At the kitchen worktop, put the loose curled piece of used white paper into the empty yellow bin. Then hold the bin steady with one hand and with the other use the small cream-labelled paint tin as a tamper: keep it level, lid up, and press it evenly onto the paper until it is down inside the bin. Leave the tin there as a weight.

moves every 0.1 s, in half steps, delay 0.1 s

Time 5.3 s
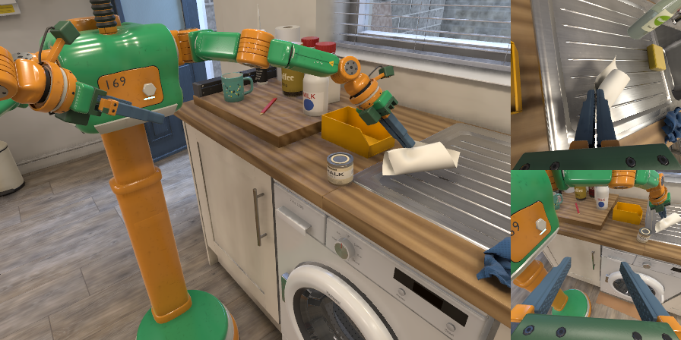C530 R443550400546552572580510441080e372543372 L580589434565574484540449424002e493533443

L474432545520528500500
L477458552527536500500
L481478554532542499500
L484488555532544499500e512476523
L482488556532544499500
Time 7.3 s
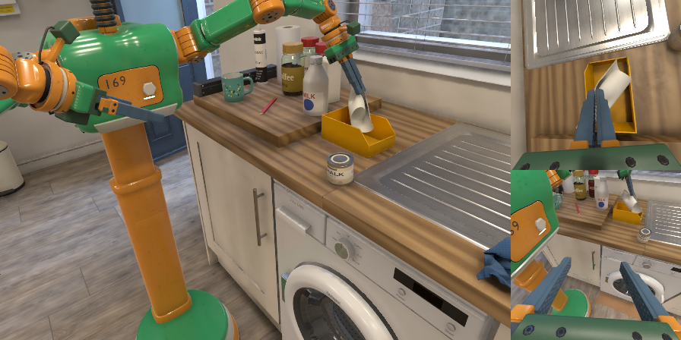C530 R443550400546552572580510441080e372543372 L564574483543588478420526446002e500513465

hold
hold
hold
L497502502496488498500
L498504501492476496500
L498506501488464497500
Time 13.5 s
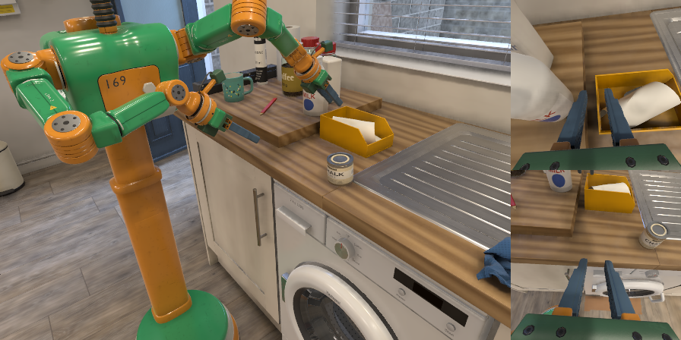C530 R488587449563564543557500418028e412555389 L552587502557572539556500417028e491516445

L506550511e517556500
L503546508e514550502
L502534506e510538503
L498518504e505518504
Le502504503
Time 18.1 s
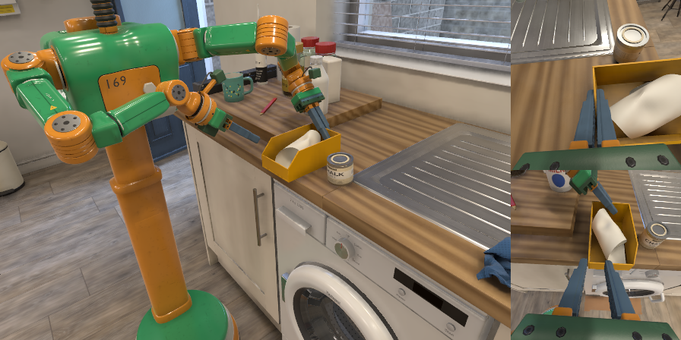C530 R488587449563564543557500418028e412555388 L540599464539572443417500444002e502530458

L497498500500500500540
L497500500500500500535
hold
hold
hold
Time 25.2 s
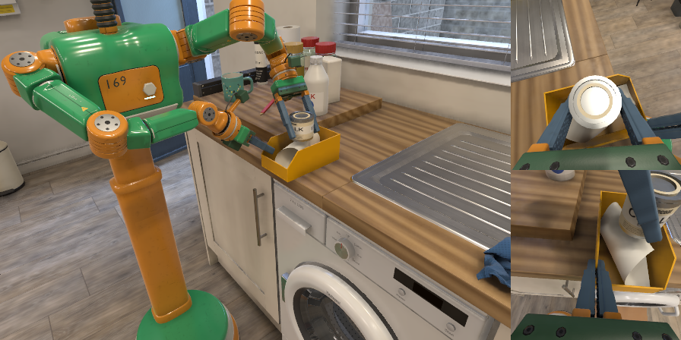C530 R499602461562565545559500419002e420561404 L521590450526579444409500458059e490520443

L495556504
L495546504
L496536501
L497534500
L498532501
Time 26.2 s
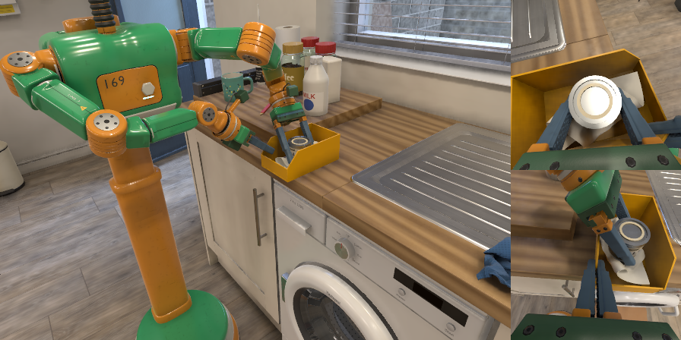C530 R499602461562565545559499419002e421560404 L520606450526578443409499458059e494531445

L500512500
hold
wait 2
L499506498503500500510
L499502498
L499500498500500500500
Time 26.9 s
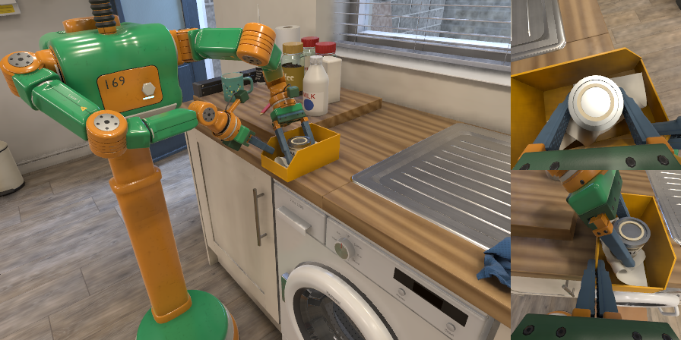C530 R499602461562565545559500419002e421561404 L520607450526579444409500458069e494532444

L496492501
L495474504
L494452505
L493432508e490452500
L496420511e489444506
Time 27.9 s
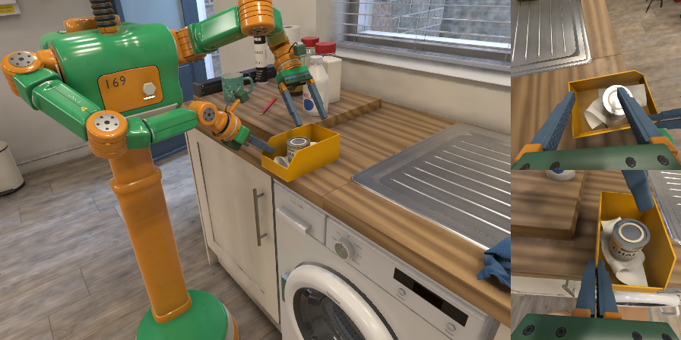C530 R499602461562565545559500419002e420561404 L529583461533576443413500450069e495517450

L543504538492486493500
L520502520496492495500
L505500506
hold
hold
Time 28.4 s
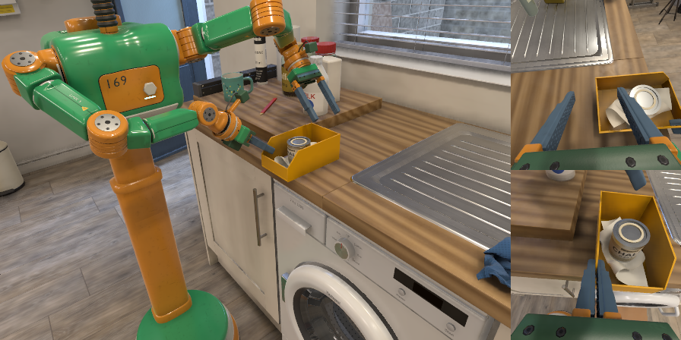C530 R499602461561565545559500420002e420561403 L538584467540572443418500443069e500519459

R497498502502502499526 L497498502500500500460
L498498501500500500460
R497500500500500500500 L497508500500500500464
L498520497
L499530498
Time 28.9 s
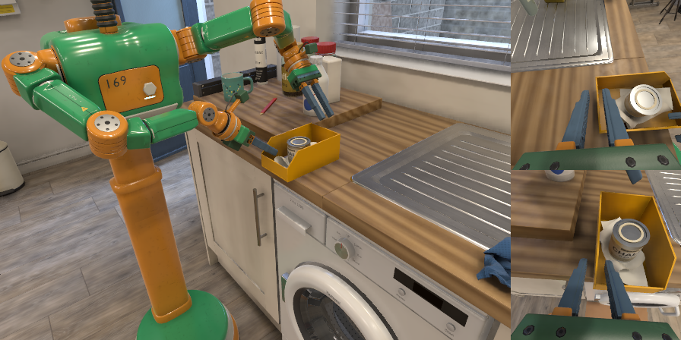C530 R499602461562564545559500419028e420561404 L538585467540572443418500443020e500519459

R494496499 L500534497
R485484494 L500536497500498500500
R474468485 L499538498
R461452474 L498536497
R454444469 L498534497
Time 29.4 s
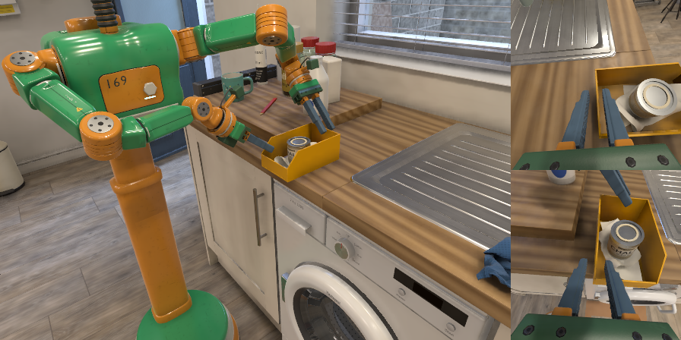C530 R496598459562564545559500419028e419560400 L539595466540572443418499443020e502524460

R458452474 L499528498
R470466483 L497520500
R484482492 L498510501
hold
hold
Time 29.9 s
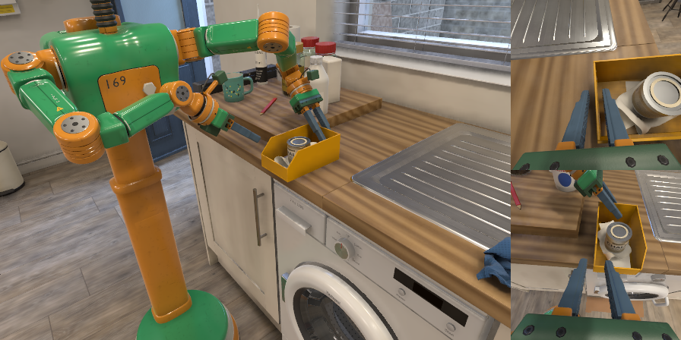C530 R488588453562565545559500419028e414556391 L539601466540572443418499443020e503528462

hold
hold
hold
L496498501
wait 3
L496500501502500499480
hold
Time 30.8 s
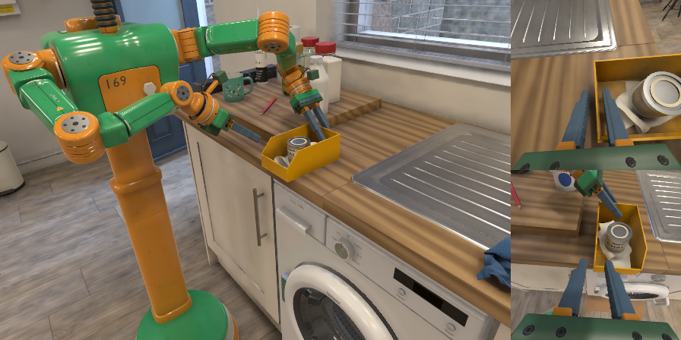C530 R488589453561565545559500419028e414556391 L539601466540572443418499443020e503528461

hold
L497498500
L500490503500496500500
L504474509500490500500
L506466518500482500500
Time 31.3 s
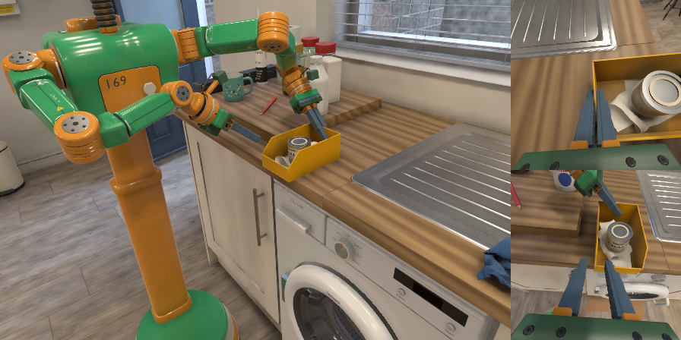C530 R488589454561565545559500419028e414556391 L539600466540572444419500442002e503528461

L506468525498472501500
L507478530497466500500
L508488531497464500500
L508494531498464501500
L507494530500464503500
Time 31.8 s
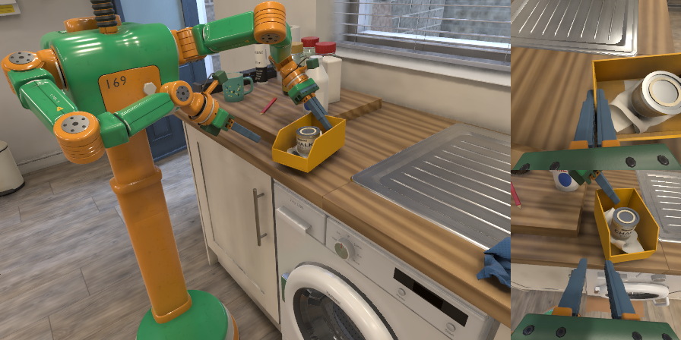C530 R488589453562565545559500419028e414556391 L542594473554572456436501423002e501523459

L506494528500464503500
L503496528500464500500e491486492
L502496526500464500500
L499498526498464501500
L499498526498464501500
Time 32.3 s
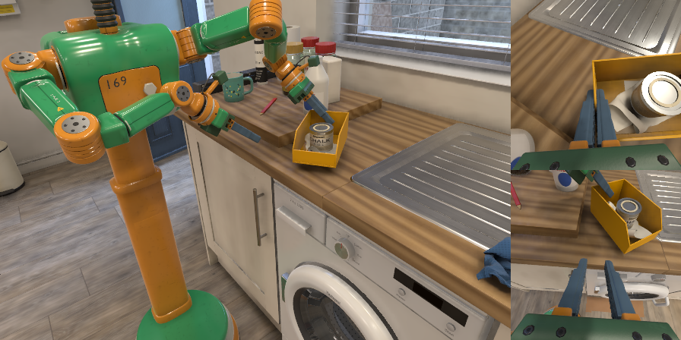C530 R488589453561565545559500419028e414556391 L545593480565572477466501406002e499519455

L499498526497464500500
L499498526500464500500
L499498526500464500500e488490487
L497500522498464501500e488490487
L497500522497464500500e489492488
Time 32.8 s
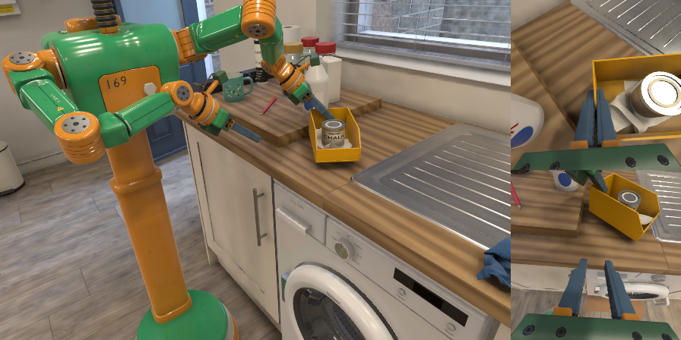C530 R488589453561565545559500419028e414556391 L546593487570572500499501400002e495518450

L498498524499464498500e488500484
L498498524500464500500e488506484
L500502527498464501500e491510482
L504502529499464498500e497516490
L511506534499466498500e507516502
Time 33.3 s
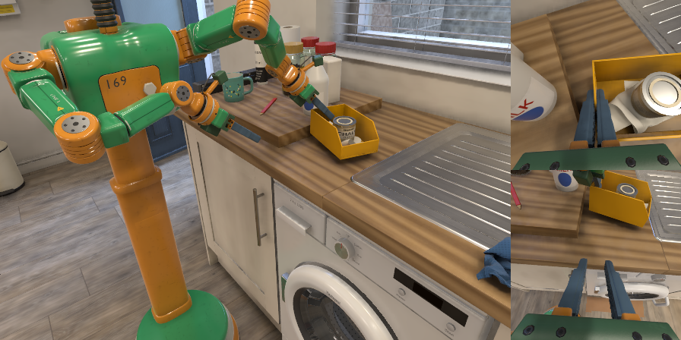C530 R488589453561565545559500419028e414556391 L547594494565572524533501406002e492518445

L520514540499468498500e519518516
R496498501 L520520537499474498500e522528516
L515526524499486498500
L507522510
L500510503
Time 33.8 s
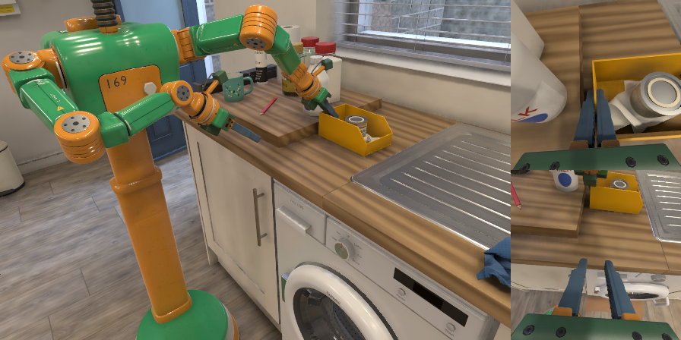C530 R488589454561565545559500419028e414556391 L553599503557572539556501417002e495524447

hold
hold
hold
hold
L497502502501500502518
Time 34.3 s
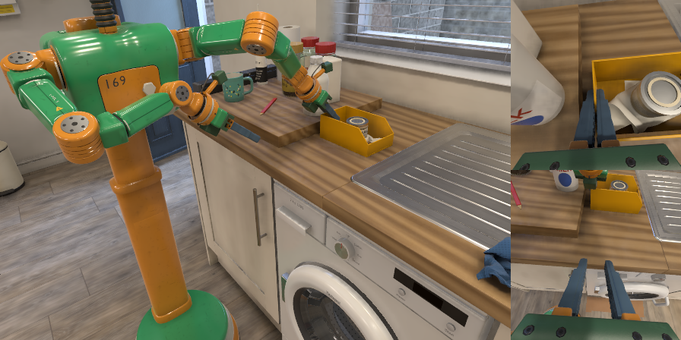C530 R488588453562565545559500419028e414556391 L553600503558571539556499417002e496527447

hold
hold
hold
L493486498
L491464494e490470497
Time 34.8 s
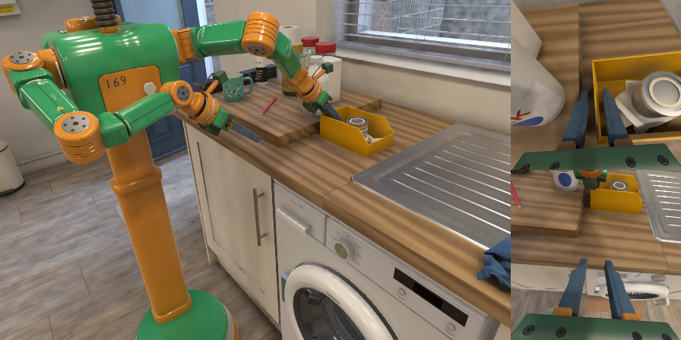C530 R488588453561565545559500419028e414556391 L553601503558572539556500417020e496527447

L484442492e481450494
L474424489498500501500e470430497
L458420487e456420495
L439424486e443426490
L435438486e440438490
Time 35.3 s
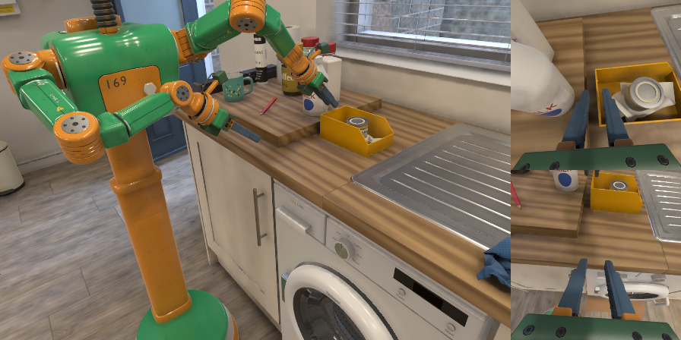C530 R488588453561565545559500419028e414556391 L548585501558572539556500417020e488512446

L447456490e449454496
L466474495501502502500
L484490499
hold
hold
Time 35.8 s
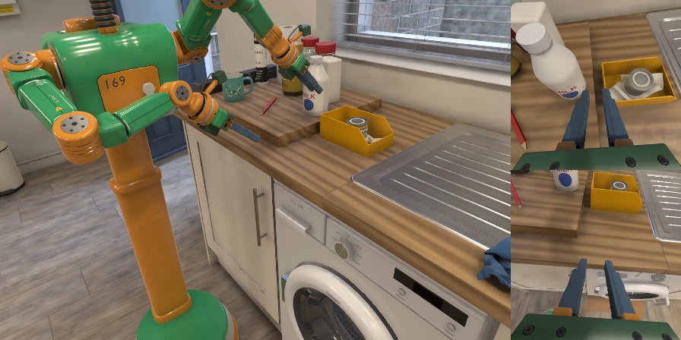C530 R488588453561565545559500419028e414556391 L536574499558572538555500417020e477501444

hold
hold
hold
hold
hold
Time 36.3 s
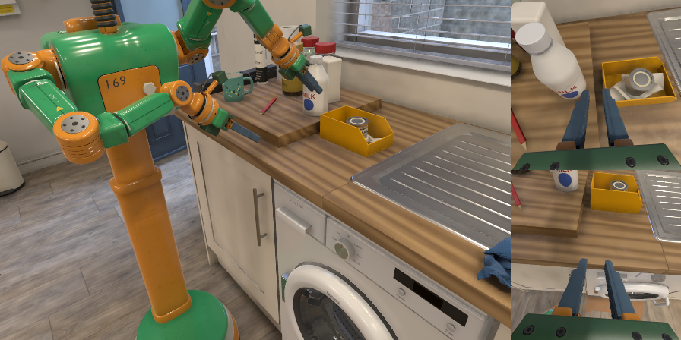C530 R488588453562565545559500419028e414556391 L536574499558572539556500417020e477501444

hold
hold
hold
hold
hold
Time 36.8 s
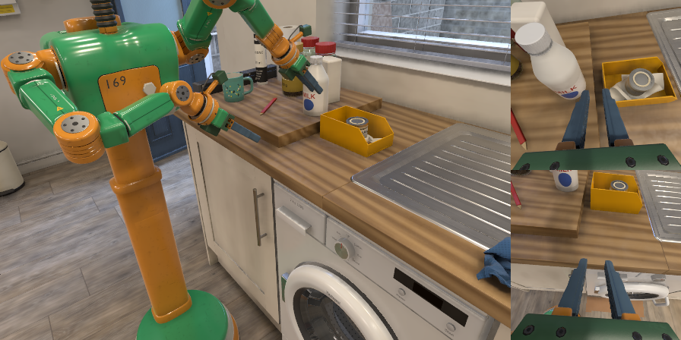C530 R488588453561565545559500419028e414556391 L537574499558572539555500417020e477501444

hold
hold
hold
hold
hold
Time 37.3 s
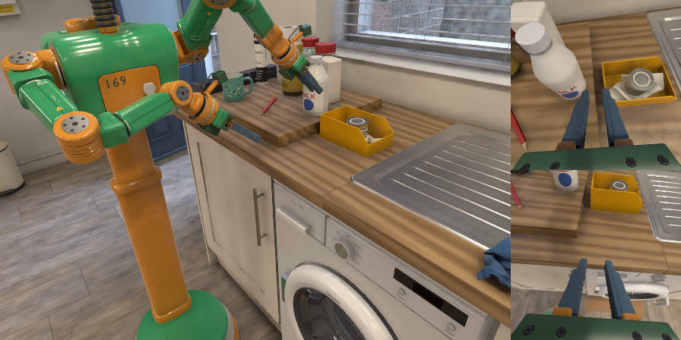C530 R488588453561565545559500419028e414556391 L537574499558572539556500417020e477501444

done
